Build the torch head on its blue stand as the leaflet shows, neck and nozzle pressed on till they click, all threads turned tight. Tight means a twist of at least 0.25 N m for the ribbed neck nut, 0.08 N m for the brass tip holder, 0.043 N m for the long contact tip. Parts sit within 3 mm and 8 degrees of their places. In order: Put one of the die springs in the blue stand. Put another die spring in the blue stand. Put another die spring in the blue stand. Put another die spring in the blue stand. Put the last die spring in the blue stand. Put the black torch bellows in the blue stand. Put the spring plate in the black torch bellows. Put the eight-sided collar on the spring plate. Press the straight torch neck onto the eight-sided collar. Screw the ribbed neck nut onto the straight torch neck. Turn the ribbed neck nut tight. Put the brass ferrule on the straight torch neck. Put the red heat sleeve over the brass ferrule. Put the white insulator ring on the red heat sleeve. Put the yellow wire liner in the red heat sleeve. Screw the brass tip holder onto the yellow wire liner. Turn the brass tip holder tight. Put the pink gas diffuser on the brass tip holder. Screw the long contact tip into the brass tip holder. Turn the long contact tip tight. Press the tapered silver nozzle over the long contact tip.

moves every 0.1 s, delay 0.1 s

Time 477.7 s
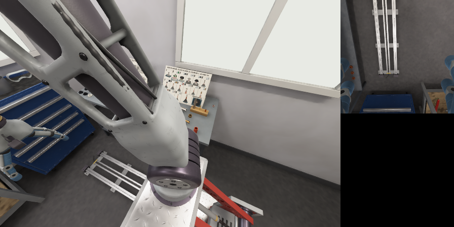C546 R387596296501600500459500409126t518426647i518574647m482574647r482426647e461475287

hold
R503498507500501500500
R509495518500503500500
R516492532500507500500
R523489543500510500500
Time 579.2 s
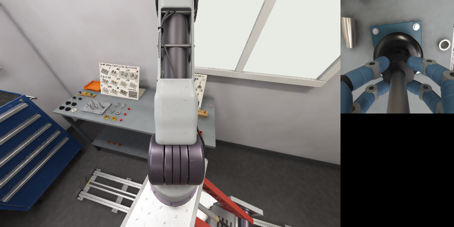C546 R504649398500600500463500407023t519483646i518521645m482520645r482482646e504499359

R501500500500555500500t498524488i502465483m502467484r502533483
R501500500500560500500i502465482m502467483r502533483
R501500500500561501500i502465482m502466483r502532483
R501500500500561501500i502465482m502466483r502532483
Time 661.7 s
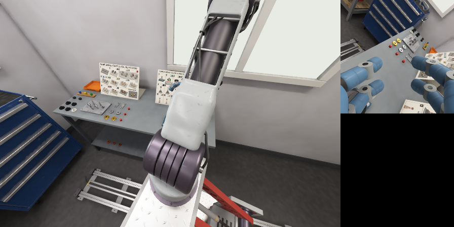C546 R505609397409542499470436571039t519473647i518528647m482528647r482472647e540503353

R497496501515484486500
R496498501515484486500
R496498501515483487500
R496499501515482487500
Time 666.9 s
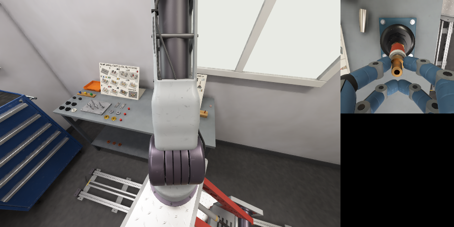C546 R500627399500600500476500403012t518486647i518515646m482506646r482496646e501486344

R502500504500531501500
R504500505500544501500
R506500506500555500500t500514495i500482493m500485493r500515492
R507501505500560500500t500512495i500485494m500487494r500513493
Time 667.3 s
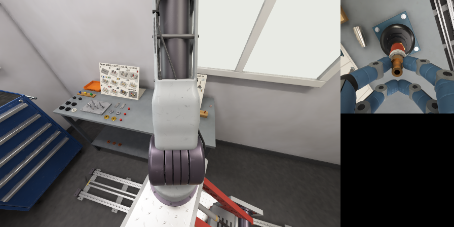C546 R501627401500600500431500427012t518486647i518515646m482506646r482496646e502487344

R508500503500561501500t501513494i500482492m500485492r500516492
R509500502500561501500t501515493i499479491m500482491r500518490
R509501500500561500500t501517492i499477489m500480489r500520488
R509501498500561500500t500518492i499475488m500478488r500522487
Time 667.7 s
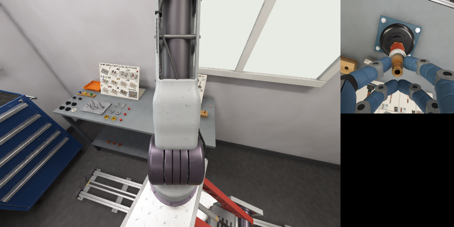C546 R505627402500600500400500507012t519486647i518515647m482506646r482495646e504487345

R508500496500561500500i499475488
R507500494500561501500i499475488
R506500492500561501500i499475488
R504500492500561500500
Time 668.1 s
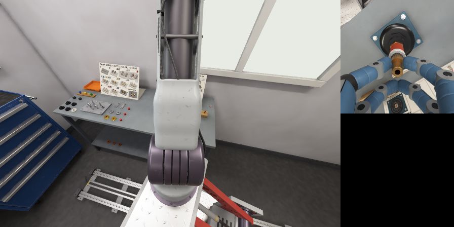C546 R508627400500600500442500581012t518487647i518515646m482506646r482496646e505487345

R502501491500561500500
R500501491500561500500
R498501491500561501500
R496501492500561501500
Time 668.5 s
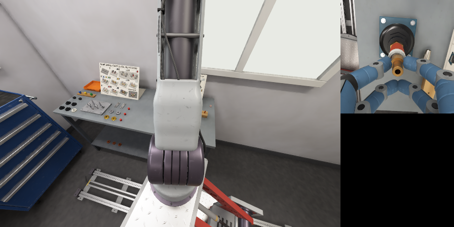C546 R508627396500600500537500593012t518487647i518515646m482506646r482496646e506485342

R495500493500561500500
R493500494500561500500
R492500496500561500500i499475487
R491501498500561501500i499475487
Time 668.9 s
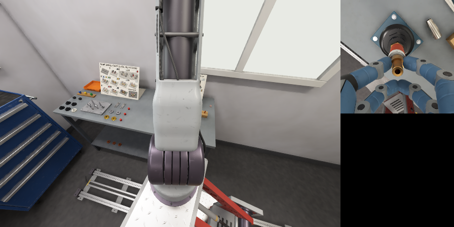C546 R506627393500600500591500541012t518487647i518515646m482506646r482496646e505484341

R491501500500561501500i499475488
R491500501499561501500i499475488
R492500503499561500500i499475488
R493501505500561500500i499475488
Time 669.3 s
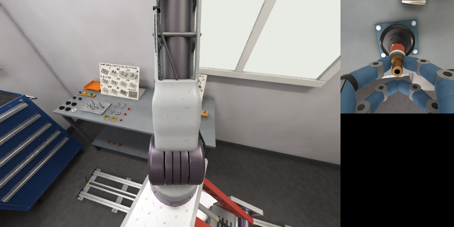C546 R502627393500600500590500456012t518486647i518514646m482506646r482496646e503484341

R494501507500559500500i498475488
R496500506500551501500i498475488
R498500505500539500500i498475488
R499501503500522500500i498475488
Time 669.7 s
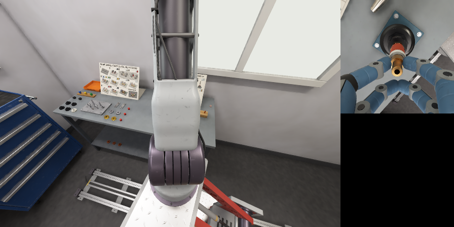C546 R500627396500600500532500405012t518486647i518514646m482506646r482496646e501485342

Ri498476488
Rt501516493i498479491m500481490r500519490
Rt501518492i498476489m500479488r500521488
Rt500514494i498481492m500483491r500517491
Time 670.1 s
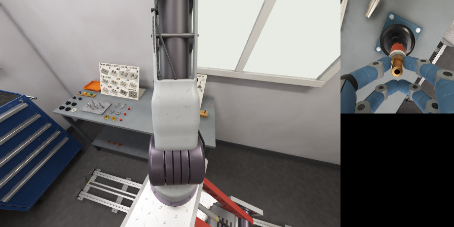C546 R500627397500600500521500402012t519486647i518515646m482506646r482496646e501486343

Rt500505498i499493497m500494497r500506497
R500500499500499500500t499500500i500501500m500501500r500499500
Rt500499500
R500500500500498500500
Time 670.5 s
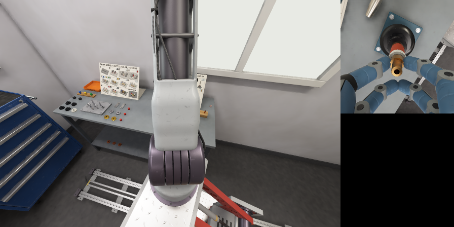C546 R500627396500600500522500402015t518485648i518516646m482508646r482494646e501485343

R500501500500497500500t500500499i500501500m500501500r500500499
R501500499500493500500t500498500i500503500m500502500r500498500
R501500497500480500500t500494499i500507500m500508500r500492500
R502500495500466500500t500494499i500506500m500510500r500488500
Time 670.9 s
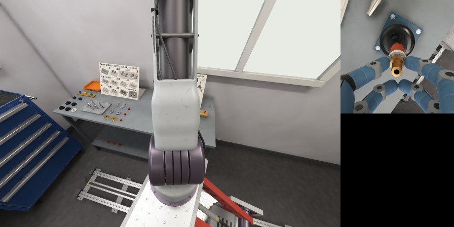C546 R500627396500600500535500406022t518481647i518519647m482511646r482491646e501485343

R504500494500453500500t500498499i500503500r500490500
R506500494500444500500t500501500i500499500
R507500495500440500500r500497501
R508500497500439499500i500497500m500501500
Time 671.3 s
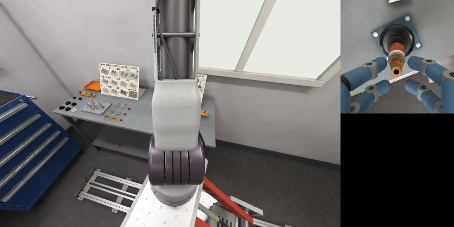C546 R502627394500600500585500447026t518479646i518522647m482518646r482482646e502485342

R509500498500439499500t500501500
R509500500500439500500
R509500502500439500500
R508500504500439500500
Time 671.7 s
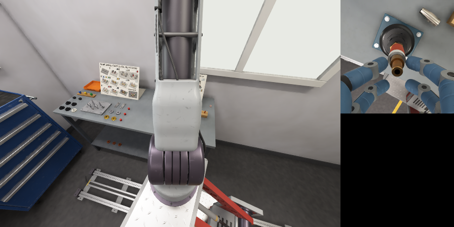C546 R506627393500600500595500532023t518480646i518520646m482519646r482480647e504484341

R507500506500439499500
R506500508500439499500
R504500508500439500500
R502500509500439500500
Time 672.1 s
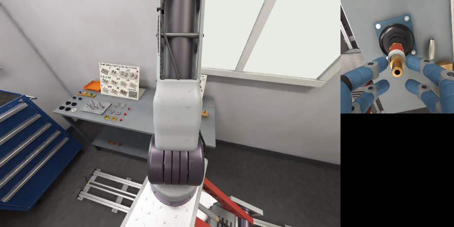C546 R508627396500600500536500593023t518481646i518519646m482519646r482480647e505485342

R500500509500439500500
R498500509500438499500
R496500508500439499500
R494500507500439500500
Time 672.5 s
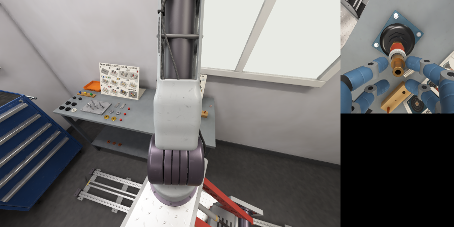C546 R508627399500600500450500587023t518481646i518519646m482519646r482480647e506486344

R493500506500439500500
R492500504500439500500
R491500502500439500500
R491500500500439500500
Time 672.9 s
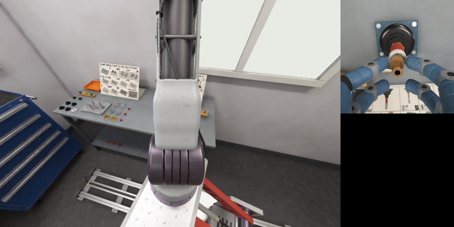C546 R505627402500600500401500516023t518481646i518519646m482519646r482480647e504487346

R491500498500439499500
R491500496500439499500
R492500495500439500500
R494500494500441500500
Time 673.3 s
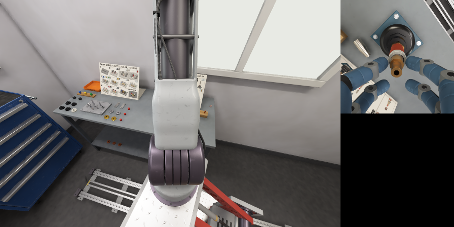C546 R501627400500600500433500426023t518481646i518519646m482519646r482480647e502487345

R497500493500450500500
R498500494500462500500
R499500497500478500500
hold
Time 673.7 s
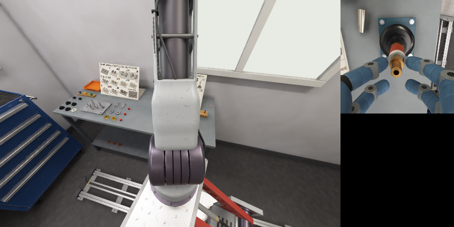C546 R500627398500600500481500402023t518481646i518519646m482519646r482480647e501486344

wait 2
Rt500503500i500497500m500497500r500504500
R500499501500501500500t500504500i500495500m500496500r500505500
R500499501500502500500t500504500r500506500
Rt500504500i500495500m500496500r500506500
